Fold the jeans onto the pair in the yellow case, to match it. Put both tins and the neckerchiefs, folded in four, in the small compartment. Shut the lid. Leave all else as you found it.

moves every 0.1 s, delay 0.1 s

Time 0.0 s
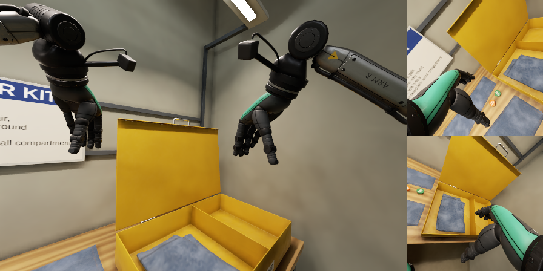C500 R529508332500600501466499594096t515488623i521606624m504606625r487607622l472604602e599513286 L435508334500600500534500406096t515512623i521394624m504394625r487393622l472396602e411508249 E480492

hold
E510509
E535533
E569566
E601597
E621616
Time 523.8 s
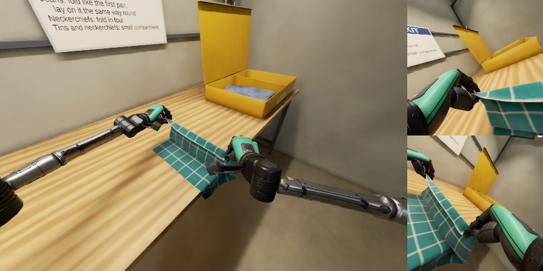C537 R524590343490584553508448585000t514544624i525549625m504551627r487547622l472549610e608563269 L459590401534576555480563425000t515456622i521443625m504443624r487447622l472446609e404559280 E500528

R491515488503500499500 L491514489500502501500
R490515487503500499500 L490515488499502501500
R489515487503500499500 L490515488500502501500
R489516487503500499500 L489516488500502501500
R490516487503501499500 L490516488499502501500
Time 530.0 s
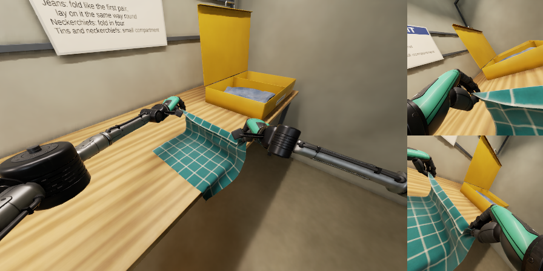C537 R539584360487589543509458590000t514544624i525549625m504551627r487547622l472549610e613556267 L474585418533575557488564424000t515456622i521443625m504443624r487447622l472446609e428554294 E500528

R489502489501500500500 L488499489501500500500
R485509481 L484509481
R480512476502500499500 L480511476500501501500
R479515474505501499500 L478514474500503502500
R479518474506501498500 L479517475500504502500
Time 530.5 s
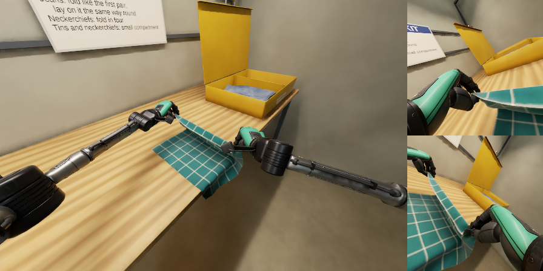C537 R530588350488587547509454588000t514544624i525549625m504551627r487547622l472549610e611561267 L465589408533575558486564425000t515456622i521443625m504443624r487447622l472446609e414564285 E500528

R479519475506500498500e491516502 L480520476499505502500
R480520476506500499500e490516502 L481520476499505502500
R481519477506501499500e489518501 L481519477499504502500
R482519477505501499500e487519500 L482520478499504502500
R482520478505500499500e486519500 L482520479499504502500
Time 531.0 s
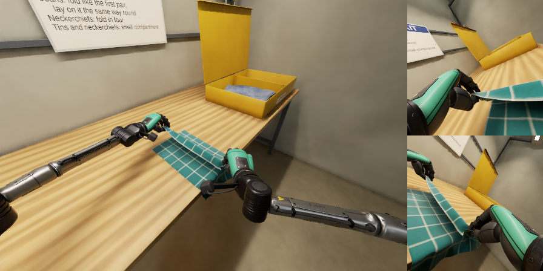C537 R520599338490582557508444582000t514544624i525549625m504551627r487547622l472549610e605570267 L455599396534577554477563426000t515456622i521443625m504443624r487447622l472446609e401561276 E500528

R482522478505500498500e485520500 L482521478499503502500
R481523478504501499500e483521500 L481523478499503502500
R486518483503500499500 L486519483
R494508492 L493508492500501500500
R499502498500500500500
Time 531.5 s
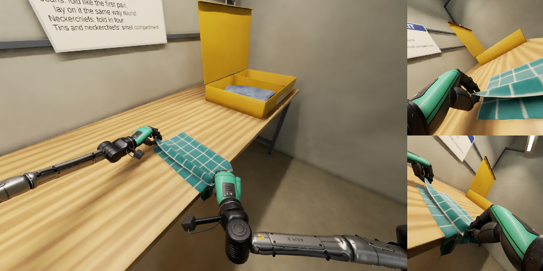C537 R512608329492578562507438578000t514544624i525549625m504551627r487547622l472549610e599578267 L447609387534578553473562426000t515456622i521443625m504443624r487447622l472446609e394559271 E500528

hold
L501500500
hold
hold
hold
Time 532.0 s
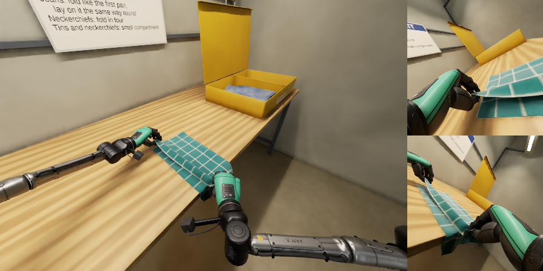C537 R512608329492578562507439579000t514544624i525549625m504551627r487547622l472549610e599578267 L447609387534578553473562426000t515456622i521443625m504443624r487447622l472446609e394559271 E500528

hold
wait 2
R496505494 L499500499
R491510489 L498501498
R493508491 L498501498
hold
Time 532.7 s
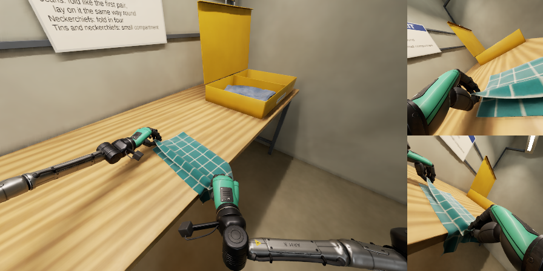C537 R510611326492578562507439579000t514544624i525549625m504551627r487547622l472549610e597581266 L447609387534578552473562426000t515456622i521443625m504443624r487447622l472446609e394559271 E500528

R500500499
hold
hold
hold
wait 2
R500500498t503517493i495489495m500492495r500501500 L499499499t501494498i500507498m501502500r500499500l500498500
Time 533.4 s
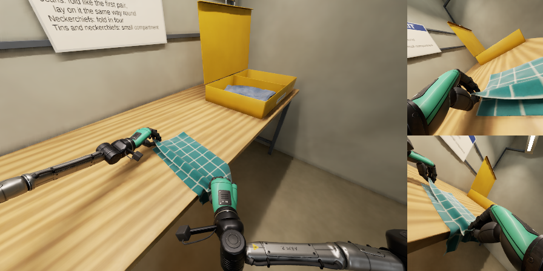C537 R510611326492578562507439579000t514544624i525549625m504551627r487547622l472549610e596581266 L447609387534578553473562426000t515456622i521443625m504443624r487447622l472446609e394559271 E500528

R500500494t502504497i496498498m500500497r500507500l500505500 L494499498t501505501i500499499m500496501r500492500l499493500
R500500488t501499500i497501499m500500498r500505500l500504500 L487498498t500509502i500497500m500497501l500494500
R501500482t502491501i499507500m501506499r500510500l500508500 L481498498t500516502i500490500m500491500r500489500l500491500
R501500478t503493502i498504500m501503499r500504500l500505500e502502496 L478498496t499508502i500495501m500497501r500496500l501495500
R502499477t503488501i498509500m501508499r500508500l500506500 L477496496t500509501i500493500m500494500r500493500l500492500
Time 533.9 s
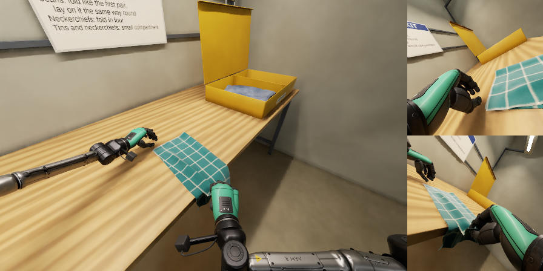C537 R510611319492578562507439579002t515538624i521556625m504556625r487556622l472557609e597582264 L440608386534578553473562426018t515469624i521436625m504436625r487437622l472436609e391554270 E500528

R502497477t501497500i499503500m500502500r500502500 L477493496t500503500i500498500m500498500r500497500l500496500
R503495475t500494500i500506500m500506500r500507500l500507500 L478490495t500506500i500495500m500495500r500494500l500493500
R503494475t499491500i501509500m500510500r500509500l500510500 L478488494i500496500l500496500
R502496484m500510500r500509500l500510500 L486492496m500497500
Rr500507500l500507500 L495497498
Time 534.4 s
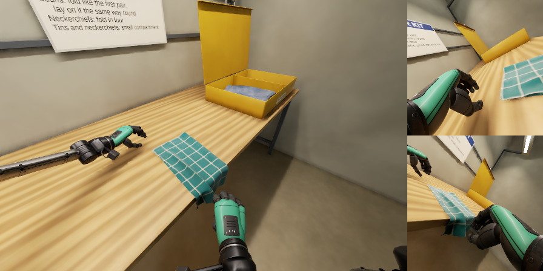C537 R511609307492578562507438578025t515527625i521567625m504567625r487567622l472568610e599584261 L428604384534578553473562426029t515475624i521431625m504431625r487430622l472429609e387547267 E500528

hold
Ri500501500
hold
hold
L501499500
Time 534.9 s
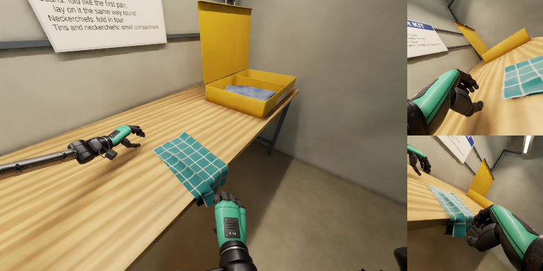C537 R511609307492578562507439579030t515524625i521569625m504569625r487570622l472571610e599584261 L428604383534578553473562426030t515476624i521431625m504431625r487430622l472428609e387547267 E500528

L501499501
hold
L500499500
hold
hold
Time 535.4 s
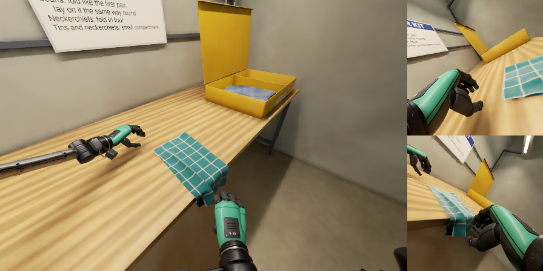C537 R511609307492578562507439579030t515524625i521569625m504569625r487570622l472571610e599584261 L429604384534578553473562426030t515476624i521431625m504431625r487430622l472428609e387547267 E500528

hold
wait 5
E498500
E484502
E458505
E426509
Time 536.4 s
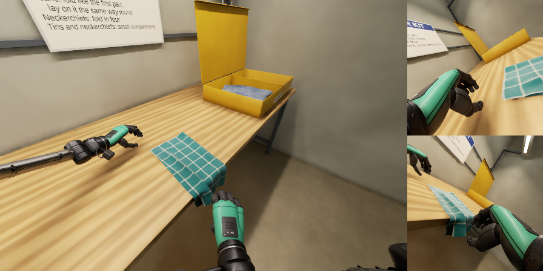C537 R506609308488578561503439579030t515524625i521569625m504569625r487570622l472571610e597584267 L419604379531578554477562425030t515476624i521431625m504431625r487430622l472428609e385547260 E497528

E394513
E369516
E351519
E344520
E346520
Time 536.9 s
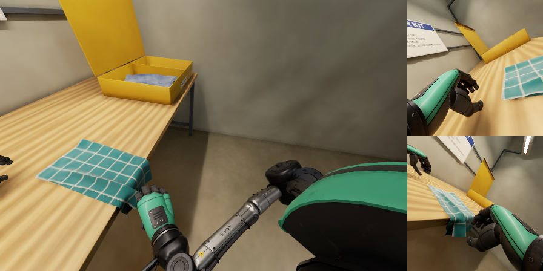C540 R454608294452578540453439563030t515524625i521569625m504569625r487570622l472571610e551583319 L342602295490578562529562427030t515476624i521431625m504431625r487430622l472428609e389546181 E458533

E358518
E379515
E409511
E443507
hold
